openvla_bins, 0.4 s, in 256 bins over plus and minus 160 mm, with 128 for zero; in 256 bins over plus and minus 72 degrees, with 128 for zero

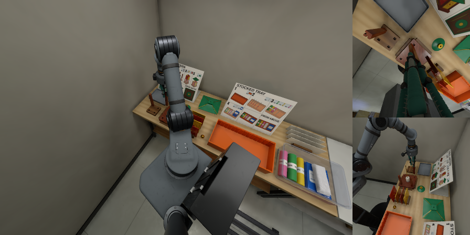R -87 -183 936, -1 56 83, 56 -68 46, 22. Camera 882, 0 -56 -83

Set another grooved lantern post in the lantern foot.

131 132 135 128 125 122 26
